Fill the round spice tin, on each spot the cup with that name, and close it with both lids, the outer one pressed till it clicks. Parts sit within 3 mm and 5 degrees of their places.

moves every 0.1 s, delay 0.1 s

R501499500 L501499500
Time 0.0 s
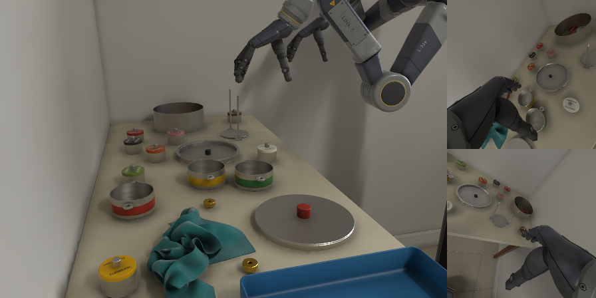C519 R572534581500600500402500520096t515488623i521606624m504606625r487607622l472604602e630513641 L524533483500600500598500480096t515512623i521394624m504394625r487393622l472396602e597542474

Rm500498500
Ri498500500m500481499r500489501l500498501
Ri496500500m500456485r500458494l502476507
Ri495500500m502445462r502437467l506446496
Rm502460457r503450448l507439468
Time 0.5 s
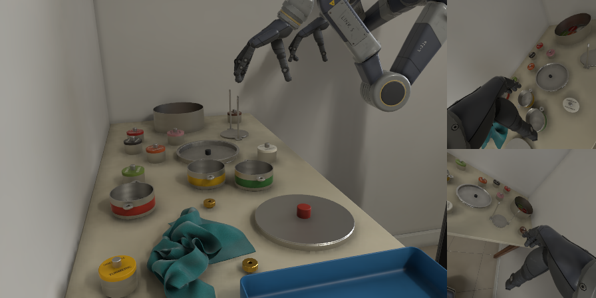C519 R572534581500600500402500520080t515488623i517606624m504560609r488561613l474576609e630513641 L524533483500600500598500480096t515512623i521394624m504394625r487393622l472396602e597542474

Ri498500500m502483470r502478457l505462455
Rm501496487l501489465
Rm500499494l500501487
Rm500500495r500500498l501500496
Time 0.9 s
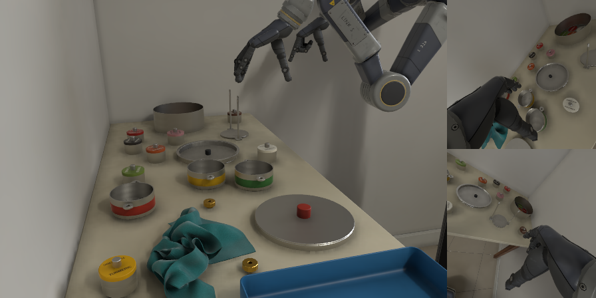C519 R572534581500600500402500520071t515488623i515605624m506543578r490540570l478538563e630513641 L524533483500600500598500480096t515512623i521394624m504394625r487393622l472396602e597542474

Rr500500498l501500498 L500495498
Rr500500498 L497487496
Rr500500498 L489483489500500501500
R501500499l500501499 L478485481500500502500
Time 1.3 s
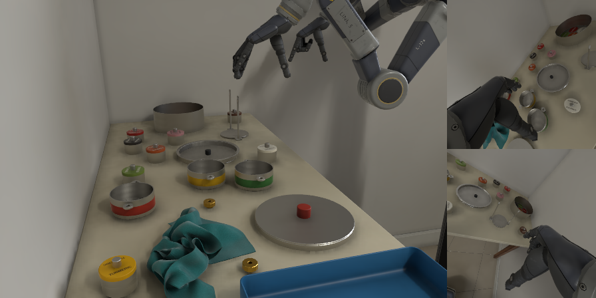C519 R572534581500600500402500520072t515488623i515606624m506544574r490539568l479538561e630513641 L522529481499600500598501480096t515512623i521394624m504394625r487393622l472396602e593539473

R501500499 L470491475501500502500
Rr500501499l500501499 L468496473501500502500
L474499476
L482499483
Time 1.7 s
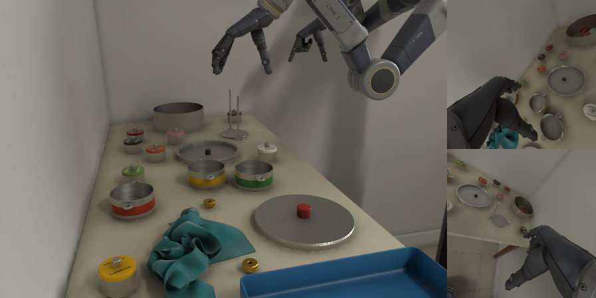C519 R572534581500600500402500520072t515488623i515606624m506544574r490540567l479539560e630513640 L508527471498600501598502480096t515512623i521394624m504394625r487393622l472396602e586532469

L490499491
hold
L501499500500500501500
hold
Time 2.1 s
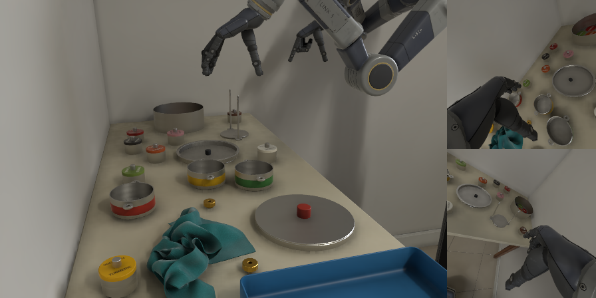C519 R572534581500600500402500520072t515488623i515606624m506544574r490540566l479539560e630513640 L505526469497600501598503480096t515512623i521394624m504394625r487393622l472396602e585530468

hold
hold
hold
L502499500
hold
L502499500
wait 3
R499499499500499500500
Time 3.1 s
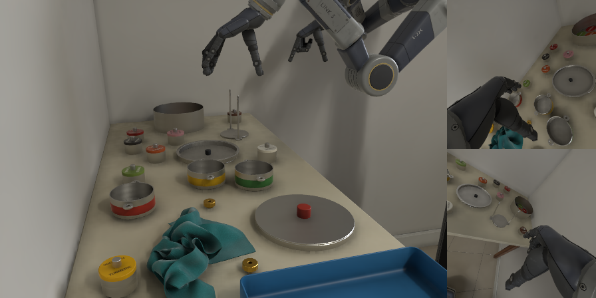C519 R572534581500600500402500520072t515488623i515606624m506544574r490540566l479539560e630513640 L505526469497600501598503480096t515512623i521394624m504394625r487393622l472396602e585531468

R494498495500497500500
R486497490501495501500e487500492
R479496485501493501500e481501488
R473495479501491501500e476501484
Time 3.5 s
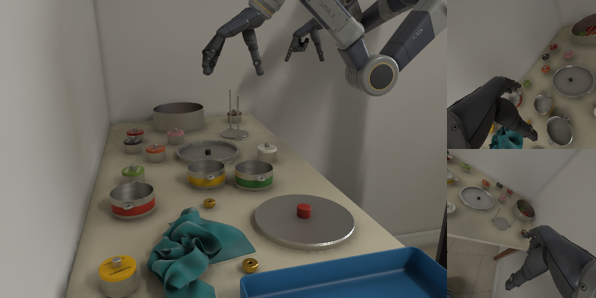C519 R567533578500600501401500514072t515488623i515606624m506544574r490540566l479539560e628513639 L506526469497600501598503480096t515512623i521394624m504394625r487393622l472396602e585531468

R468494473500488501500e473501480
R465493468500486502500e471500475
R464492462500485502500e469500470
R464492457500484502500e469500464
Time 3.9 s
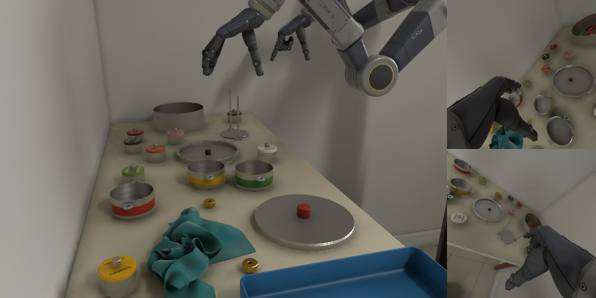C519 R550530564498600501400499493072t515488623i515606624m506544574r490540566l479539560e612513627 L505526469497600501598503480096t515512623i521394624m504394625r487393622l472396602e585531468

R466493452500483502500e470501460
R469495447500483502500e473501457
R474496445499483501500e476501455
R479498445499483501500e481501455
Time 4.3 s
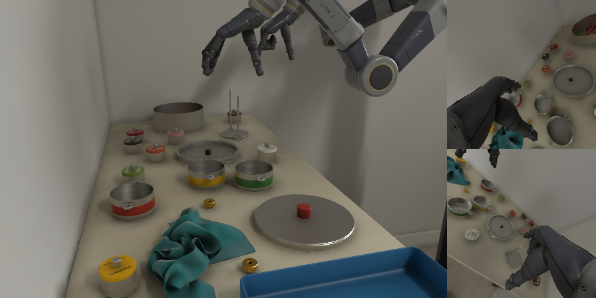C519 R535528542497600501405498468072t515488623i515606624m506544574r490540566l479539560e600512609 L505526468497600501598503480096t515512623i521394624m504394625r487393622l472396602e585531468

R484501445499484501500e485501456
R489503448499485501500e489501458
R494505453498486501500e493502462
R498505459498488501500e496501468
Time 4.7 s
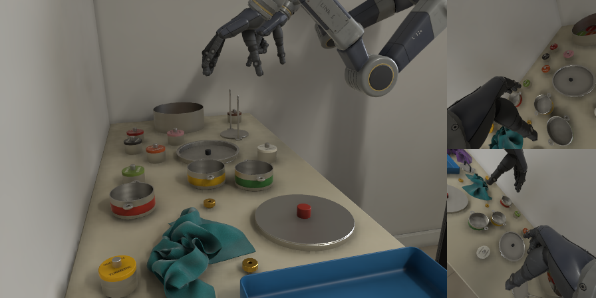C519 R529529519497600499415497447072t515488623i515606624m506544574r490540566l479539560e594513591 L505526468497600501598503480096t515512623i521394624m504394625r487393622l472396602e585531468

R501505467499491501500e498501473
R502504475500493500500e499500479
R502503484499496500500e500501486
R502501493499498500500
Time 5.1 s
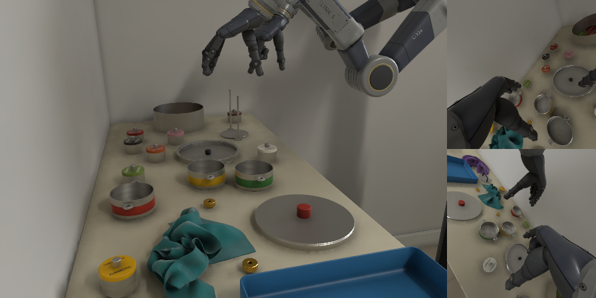C519 R529531507498600498422497438072t515488623i515606624m506544574r490540566l479539560e593513582 L505526468497600501598503480096t515512623i521394624m504394625r487393622l472396602e585531468

hold
hold
hold
hold
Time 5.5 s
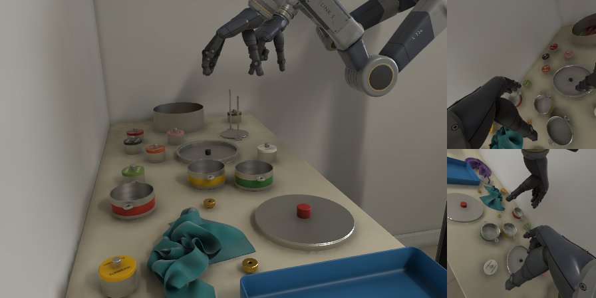C519 R529532507498600498422497438072t515488623i515606624m506544574r490540566l479539560e593513581 L505526468497600501598503480096t515512623i521394624m504394625r487393622l472396602e585531468

R502499502
R503498502
hold
hold
hold
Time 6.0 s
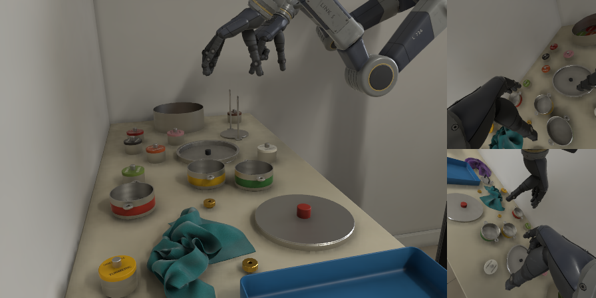C519 R529531507498600498422497438072t515488623i515606624m506544574r490540566l479539560e593513582 L505526468497600501598503480096t515512623i521394624m504394625r487393622l472396602e585531468

R502509501t500504501i500496501
R502520501t500512501i500489501
R501532501i500488501
R501541501500500501500t500513500i500487500
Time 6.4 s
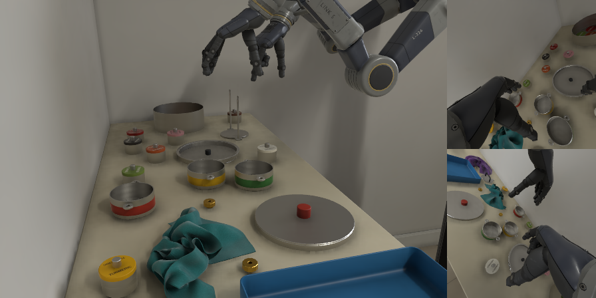C519 R529539507498600498422497437056t515498624i515595625m506544574r490540566l479539560e596517582 L505526468497600501598503480096t515512623i521394624m504394625r487393622l472396602e585531468

R501546501t500512500i500487500
R501546502t500513500i500487500
R502546501t500513500i500487500e511515501
R502546501t500512500i500488500e510513500
